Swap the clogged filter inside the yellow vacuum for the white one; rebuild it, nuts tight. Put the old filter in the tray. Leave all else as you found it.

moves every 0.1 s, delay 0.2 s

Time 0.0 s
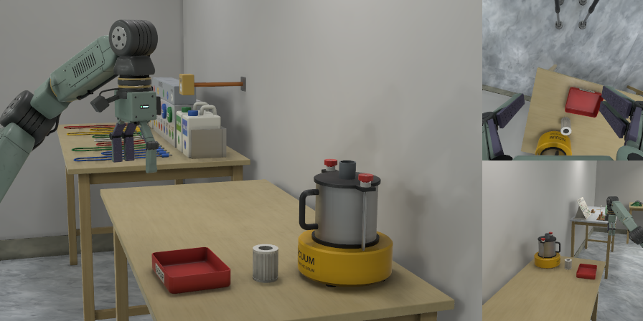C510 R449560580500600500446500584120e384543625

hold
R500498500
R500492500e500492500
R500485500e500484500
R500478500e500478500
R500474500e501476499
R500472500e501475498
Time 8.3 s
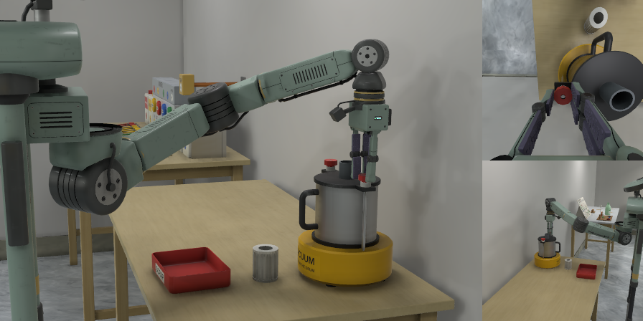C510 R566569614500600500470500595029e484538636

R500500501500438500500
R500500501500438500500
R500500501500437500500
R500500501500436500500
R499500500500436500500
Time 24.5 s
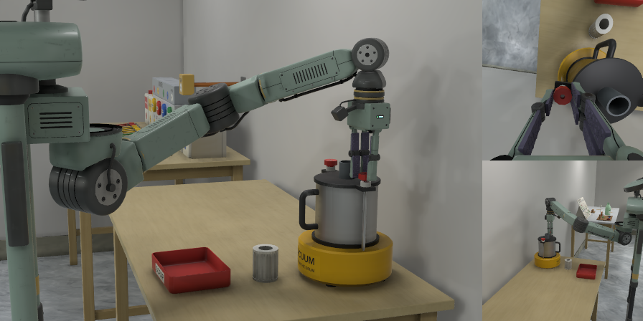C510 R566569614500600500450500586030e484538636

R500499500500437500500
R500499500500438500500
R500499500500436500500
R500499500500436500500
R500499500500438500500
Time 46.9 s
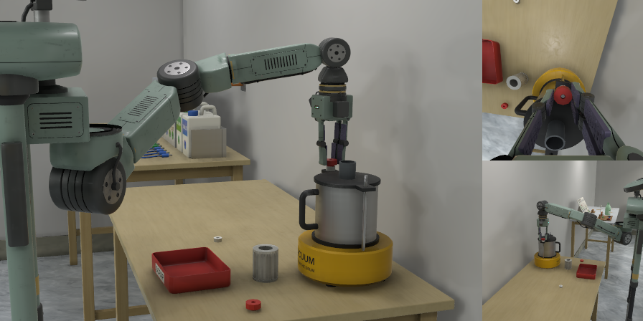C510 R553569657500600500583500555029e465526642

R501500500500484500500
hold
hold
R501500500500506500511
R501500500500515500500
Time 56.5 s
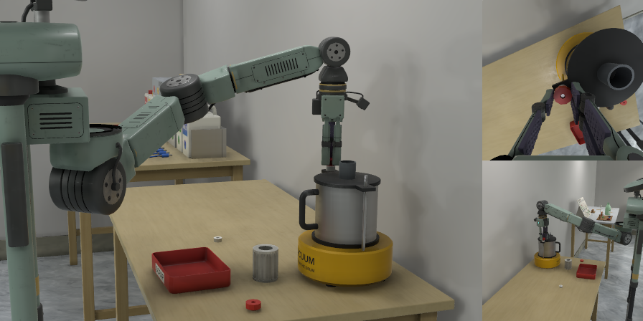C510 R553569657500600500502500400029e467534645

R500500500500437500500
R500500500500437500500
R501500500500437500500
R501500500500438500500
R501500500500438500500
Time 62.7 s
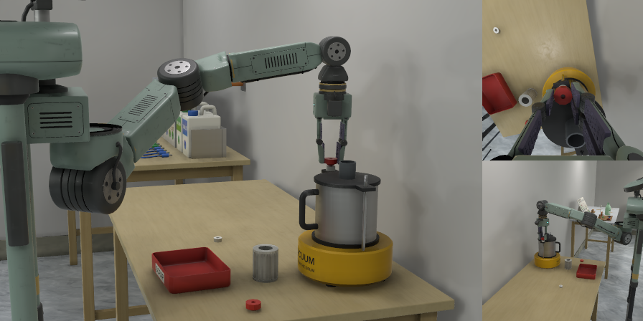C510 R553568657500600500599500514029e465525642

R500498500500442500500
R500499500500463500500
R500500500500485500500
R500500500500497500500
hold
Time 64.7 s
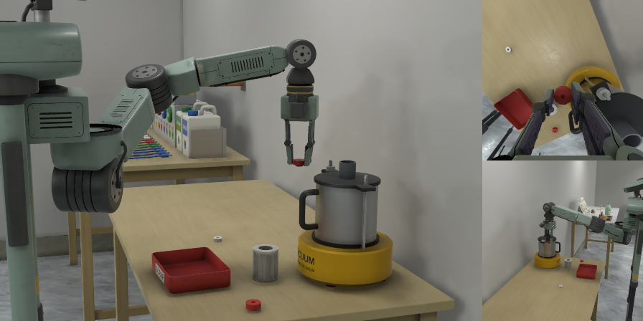C510 R533571662501600500595499468029e445530652

R469527508499559500500
R469527508499559500500
R469527508500559500500e467511503
R470526508500559501500
R470526508500559501500
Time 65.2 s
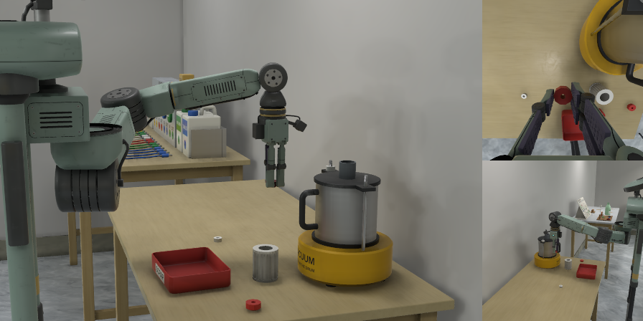C510 R517585666501600500520500402029e429544658

R470527508500559500500
R470527508500558500500
R470526507500558500500
R470526508500558501500
R470526508500559501500
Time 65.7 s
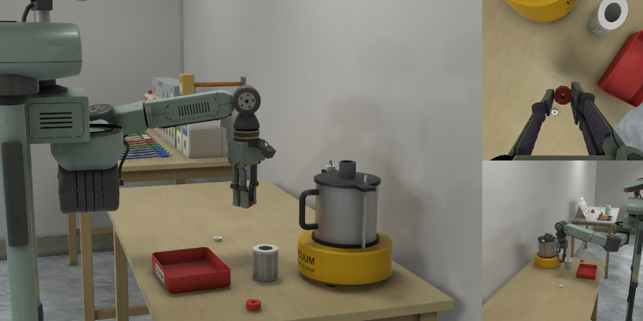C510 R500601671501600500418501442029e409556659

R471528507500559501500
R474530506500558500500
R480533506500557500500
R486534504500554500500
R492529502500544501500
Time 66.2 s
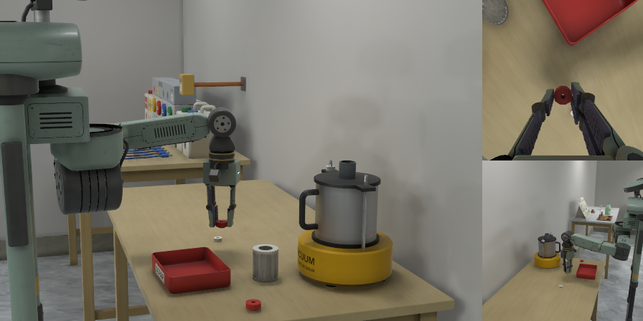C510 R486614674500600500405500532029e398565656

R496522501500531500500
R499515500500516500500
R500511500
R500506500
R500502500500500500514
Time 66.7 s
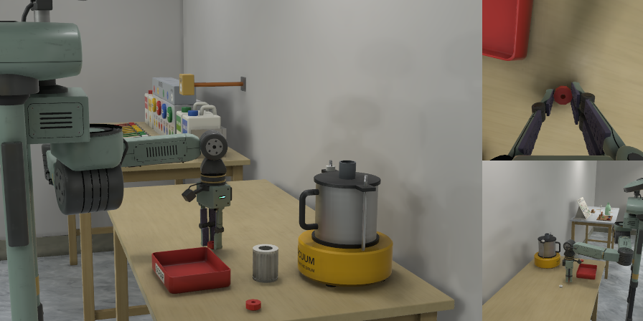C510 R482627675500600500445500584029e394572655

hold
hold
hold
hold
hold
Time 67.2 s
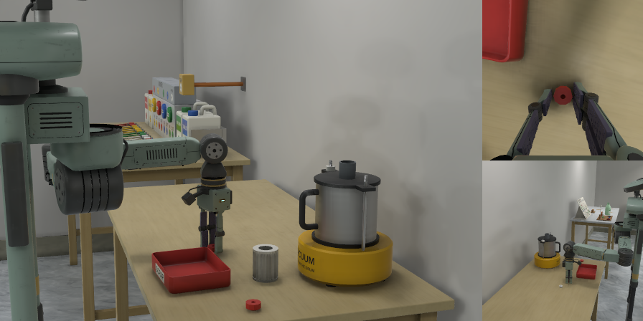C510 R482629675500600500446500584041e394572655

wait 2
R500493500
R500485500
R503472499e504489502
R508463498500501500492
R518457496
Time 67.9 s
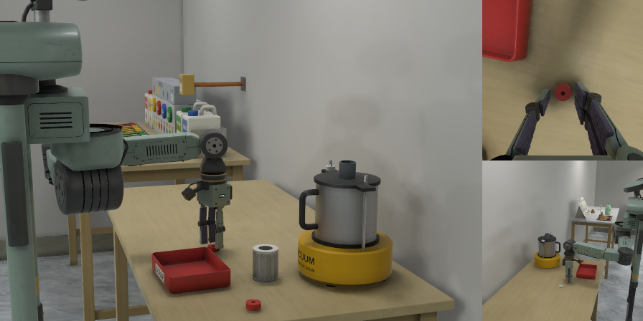C510 R482625675500600500446500584044e394571655

R528457493500501500500
R536460490500501500500
R540463489500502500500e538464506
R541465489e539462503
R541464489500501500500
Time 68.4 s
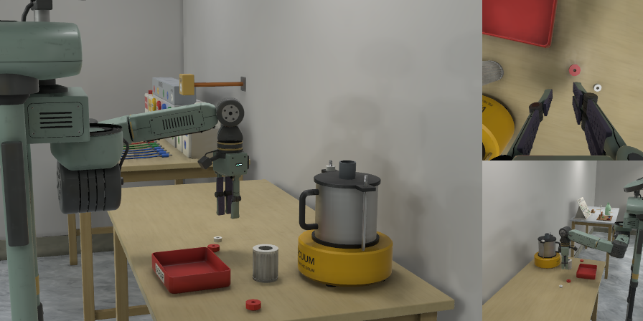C510 R495604672500600500447500585036e405560658

R542464489500501500500
R542465490500502500500
R541465489
R541465489
R540465489500501499500
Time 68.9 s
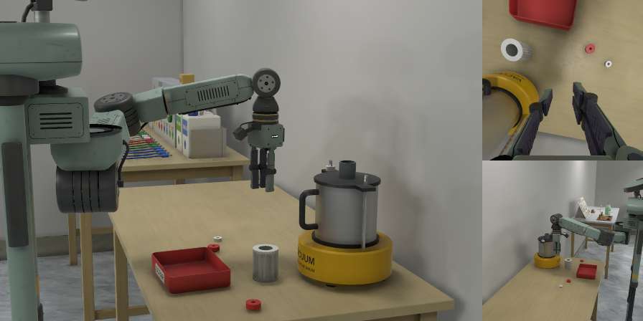C510 R516585666499600500450500586036e426545659

R541466489500502499500
R542465489
R541466490501501500500
R539468490501501500500
R536473490501502500500
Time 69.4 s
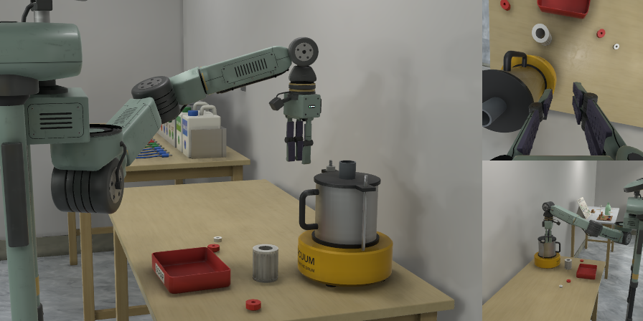C510 R537567661500600499452501587036e450536653

R529489492
R522503495
R512513498
R505515499
R501510500500500499500
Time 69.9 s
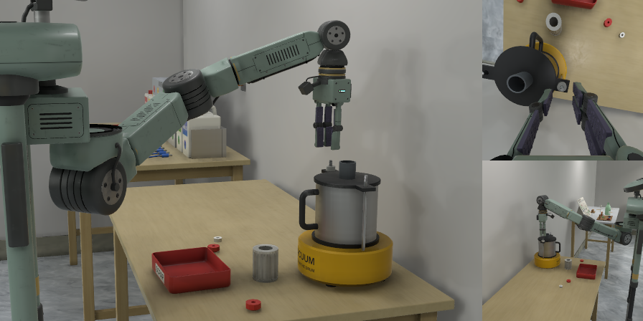C510 R552560657499600500453500588036e469531643

R500504500
hold
hold
R500505500
R500510500
R500515501
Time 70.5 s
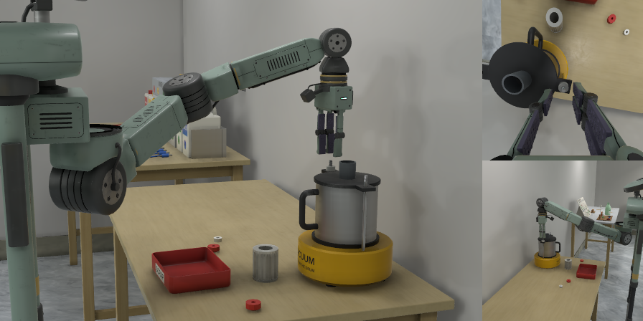C510 R553563656500600500453500588036e469533644

R500517501
R499516500
R500511499
R500505500
R500502500
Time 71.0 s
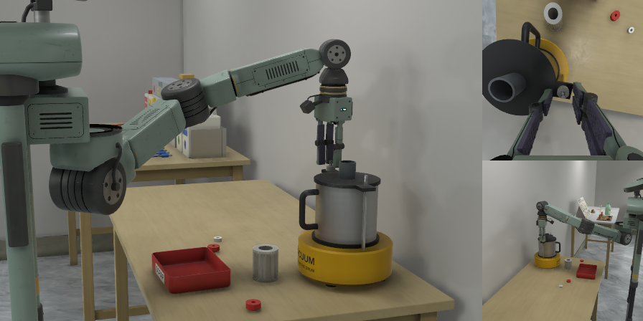C510 R553571657500600500453500588036e467537646

hold
R500500500500500500477
hold
hold
hold
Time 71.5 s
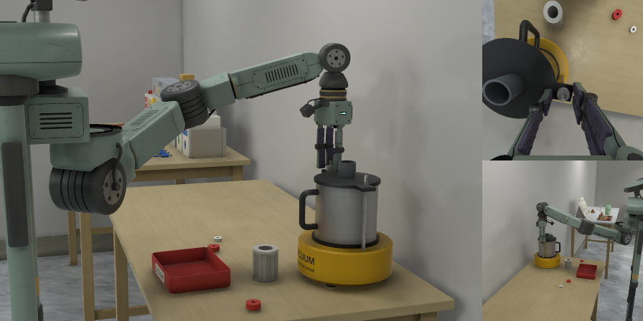C510 R553572656500600500453500588034e467537647

hold
hold
hold
R500500500500500500504
hold
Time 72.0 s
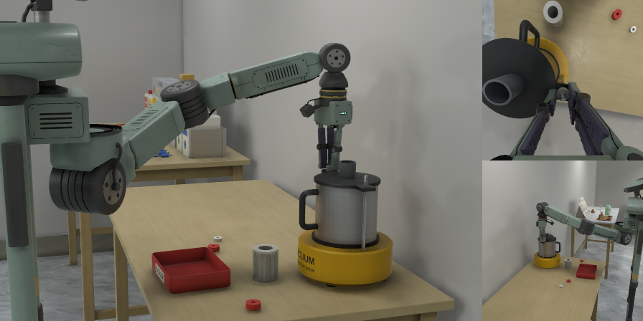C510 R553572656500600500453500588019e467537647

hold
hold
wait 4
R500494500
R500487500
R500480500
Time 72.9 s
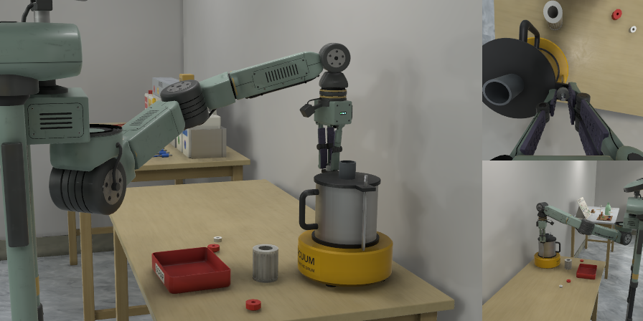C510 R553572656500600500453500588019e467537647

R500478500
R498475502500499500500
R494476506500498500500
R487489513500496500500
R481506520500495500500
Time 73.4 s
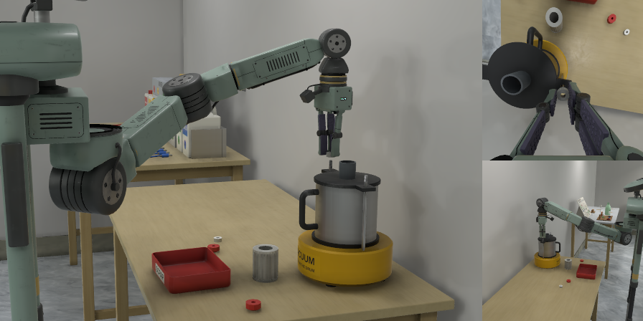C510 R553562657500600500453500588019e469533644

R475523526500494500500
R471532529500494500500
R470536530500494500500
R469538532500493501500
R470538531500493501500
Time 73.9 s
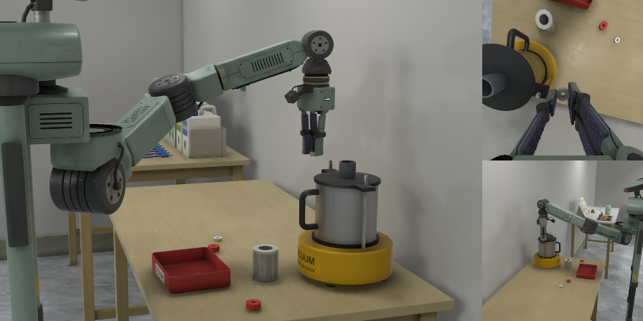C510 R543567667500600500445500584019e459535650

R470537530500493500500
R469536531500493500500
R469536531500493500500
R469537532500493500500
R469538532500493500500
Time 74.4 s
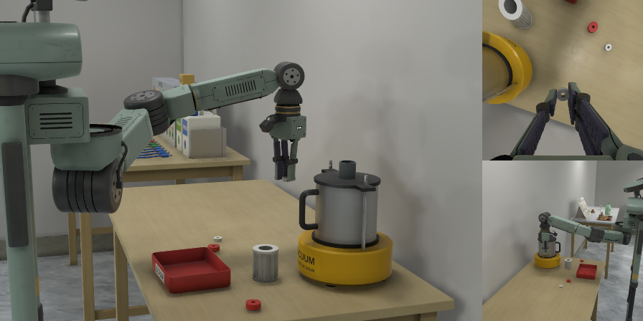C510 R527586683500600500435500576019e442545657

R470537531500494500500
R470536530500494500500
R470536531500493500500
R470536530500493500500
R472537529501493500500
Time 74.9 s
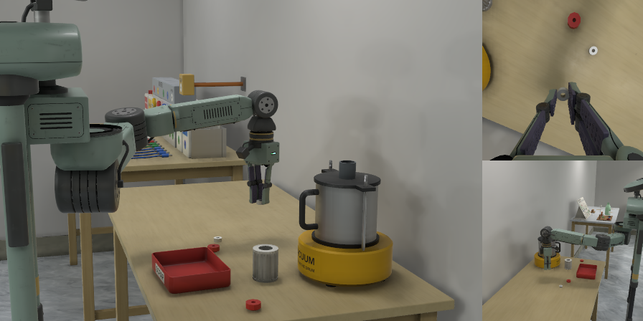C510 R511605699500600499427500568019e430555661

R475537525501494500500
R483531517501495500500
R493525507500497500500
R498517502
R500511500
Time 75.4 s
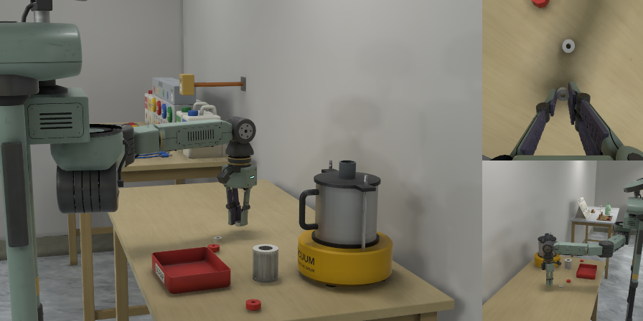C510 R498624713500600500420500559019e423564661

R500506500
R500502500500500500516
hold
hold
hold
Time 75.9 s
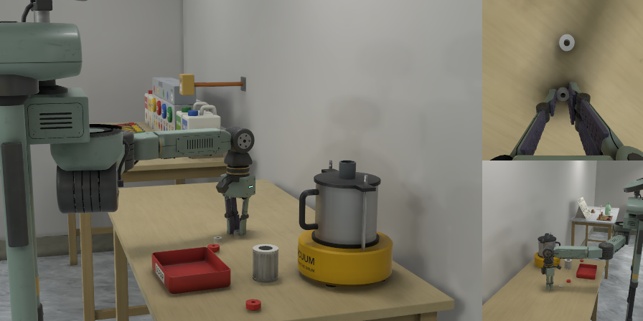C510 R497629713500600500419500559020e423567661

hold
hold
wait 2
R500493500
R500484499500500500518
R502469498500503500500
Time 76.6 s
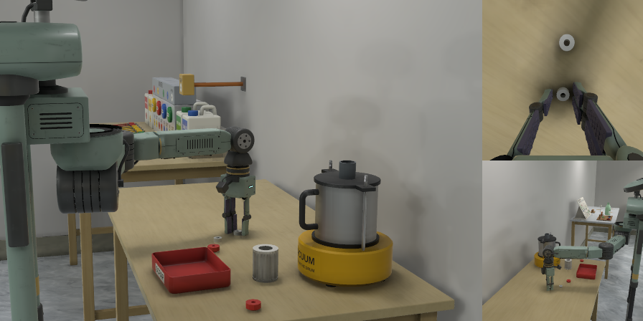C510 R497628713500600499419500559036e423566661

R504458495500505500500
R510452488500507500500
R515453481500507500500
R522458474500508500500
R526462468500508500500
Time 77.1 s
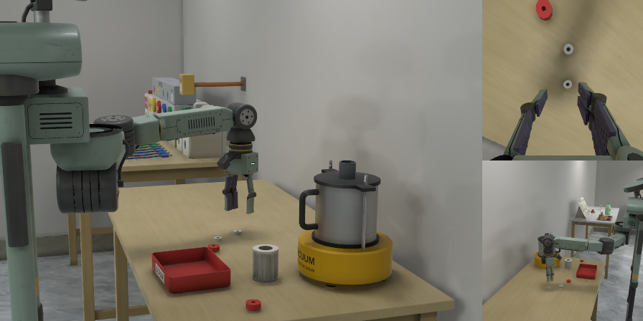C510 R500610710500600500423500564053e424558661

R529468465500508500500
R530470463500507501500
R530471463499507500500
R530470462499508500500
R529471463500508500500
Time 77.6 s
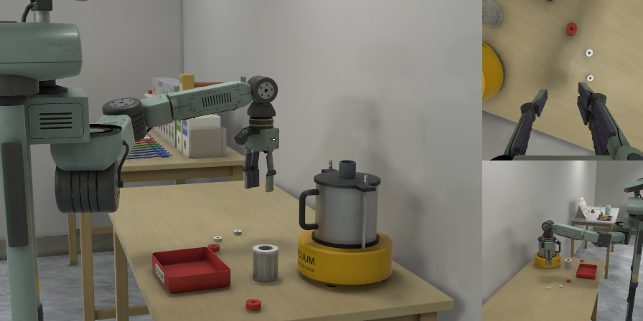C510 R514592693500600500433499574053e430548659

R530471462500508500500
R531471462499507500500
R531470463499507500500
R530471463500508500500
R530470463500508500500
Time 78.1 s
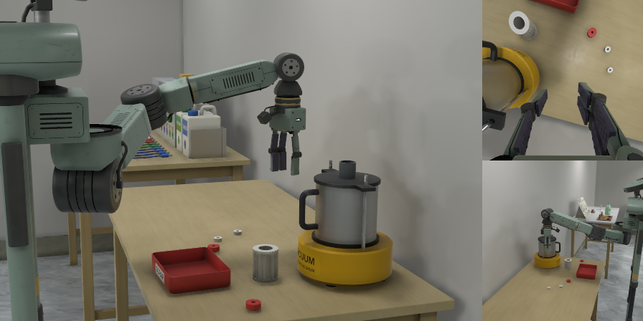C510 R529577673500600500444500583053e443540656

R530470462500508500500
R530470462500507500500
R530471462500507500500
R529472464500507500500
R530472464500508499500
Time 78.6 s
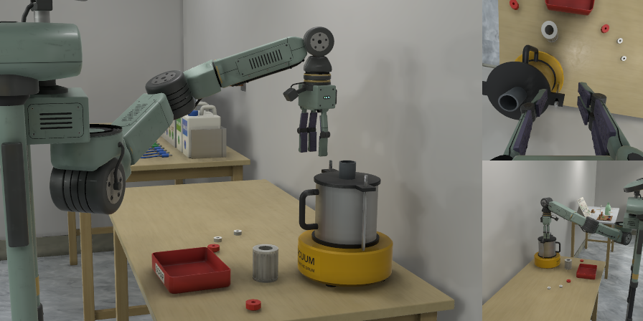C510 R545561654499600500455500589053e459532648

R528476465500507499500
R522491472500506500500
R516506480500505500500
R509516490500503500500
R504516496500502499500
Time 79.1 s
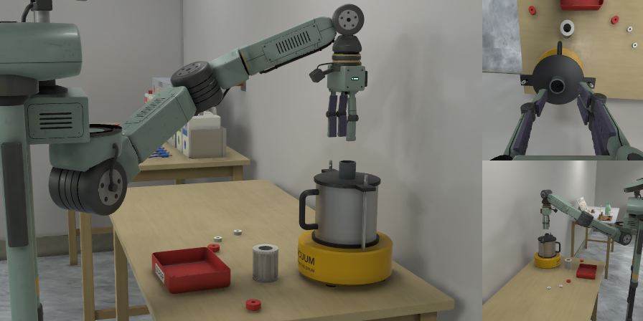C510 R559552636500600500467500595053e476527636

R501510499
R500503500500501500500
hold
hold
R500505500
